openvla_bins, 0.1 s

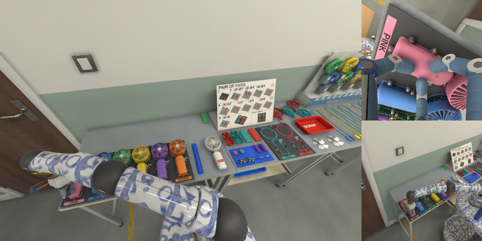R -508 312 667, -1 69 73, -18 -72 67, 25, tips 0 -20 130, 18 10 130, -18 10 130. Base. Camera 730, 0 -70 -72

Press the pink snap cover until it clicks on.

130 120 119 128 128 128 47 128 126 129 131 129 129 125 129 129 128 128 128
